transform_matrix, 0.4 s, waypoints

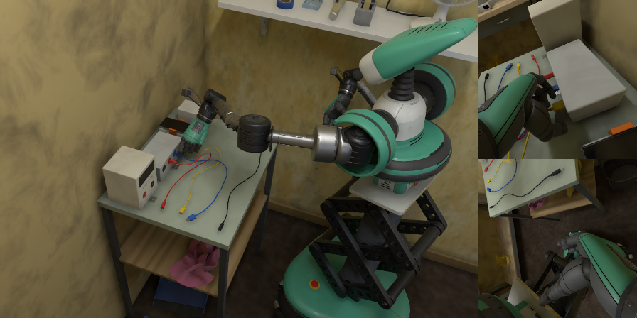R 258 -43 923, -72 64 -24, 55 32 -77, 96, tips 15 -12 123, 21 106 124, 4 106 125, -13 107 122, -28 104 102. L 619 396 838, 30 15 -94, 43 -90 -1, 15, tips 17 -27 107, 17 -70 107, 6 -44 73, -10 -40 64, -22 -40 57. Base. Camera -314 1150 1901, 48 -55 -68, -71 -70 6
right matrix: 0.420 0.546 -0.725 0.258 0.694 0.321 0.644 -0.043 0.585 -0.773 -0.244 0.923; gripper: 0.096; thumb: 0.015 -0.012 0.123; index: 0.021 0.106 0.124; middle: 0.004 0.106 0.125; ring: -0.013 0.107 0.122; little: -0.028 0.104 0.102
left matrix: 0.851 0.434 0.296 0.619 0.406 -0.901 0.152 0.396 0.333 -0.010 -0.943 0.838; gripper: 0.015; thumb: 0.017 -0.027 0.107; index: 0.017 -0.070 0.107; middle: 0.006 -0.044 0.073; ring: -0.010 -0.040 0.064; little: -0.022 -0.040 0.057
base: 0.000 0.000 0.000

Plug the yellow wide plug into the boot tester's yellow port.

right matrix: 0.420 0.546 -0.725 0.259 0.694 0.322 0.644 -0.043 0.585 -0.773 -0.244 0.923
left matrix: 0.851 0.433 0.297 0.614 0.407 -0.901 0.150 0.393 0.333 -0.007 -0.943 0.853; thumb: 0.017 -0.027 0.106; index: 0.017 -0.068 0.108; middle: 0.006 -0.044 0.074; ring: -0.010 -0.040 0.066; little: -0.021 -0.039 0.059
